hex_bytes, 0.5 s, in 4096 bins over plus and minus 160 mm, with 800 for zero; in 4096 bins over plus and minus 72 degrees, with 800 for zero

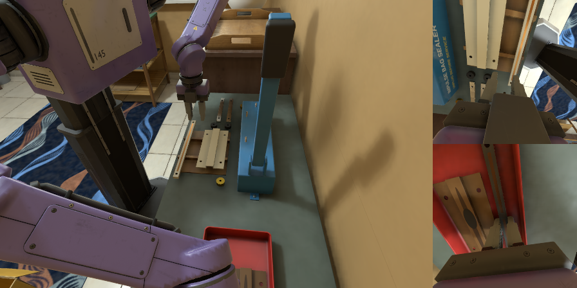R -29 507 98, 0 100 0, -99 0 13, 15. L -85 438 627, 1 100 1, -99 1 13, 32. Base. Camera 524, -3 67 74, 100 4 0

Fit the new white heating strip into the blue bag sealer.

8017FC80C800800800FEC9148FC861800800800A8C800800800
